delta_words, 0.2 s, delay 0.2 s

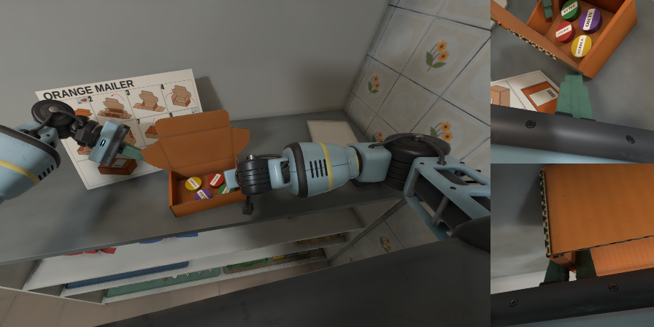R -16 470 371, -18 76 62, -96 1 -28, 9. L -277 384 363, 78 63 1, -52 65 -55, 0. Base. Head -12 48. Camera 507, 0 75 67, 100 0 0

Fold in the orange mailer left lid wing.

R down 2 away 1 tipaway 0 close 9 L right 12 down 6 near 30 tipaway 9 tipleft 1 B500500500
